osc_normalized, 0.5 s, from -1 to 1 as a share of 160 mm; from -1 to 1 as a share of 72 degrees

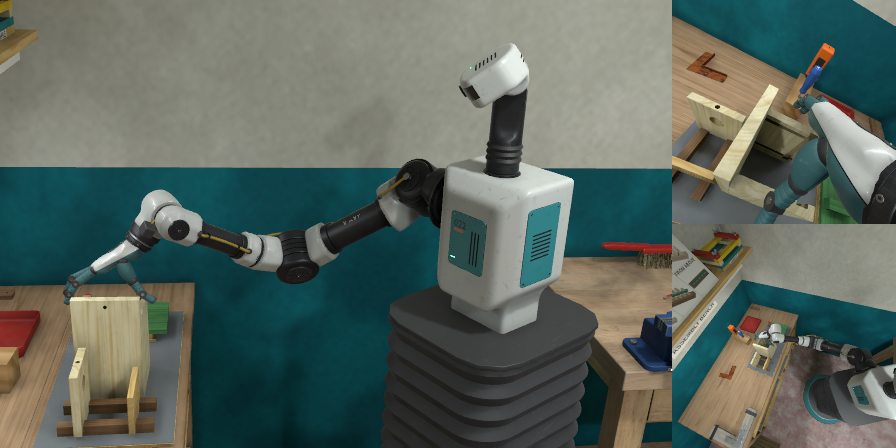R 570 -504 194, 13 21 -97, 85 -53 0, 96, tips 16 -37 107, 21 130 107, 4 131 108, -13 131 104, -31 124 85. Base. Camera 1134 895 954, -59 -72 -36, -78 62 4

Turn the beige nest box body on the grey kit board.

[0.009, 0.009, -0.087, 0.000, 0.000, 0.000, -1.00, 0.000, 0.013, 0.013, 0.000, -0.019, 0.013, 0.000, -0.022, 0.016, 0.000, -0.014, 0.013, 0.007, -0.020, 0.020, 0.000, 0.000, 0.000]
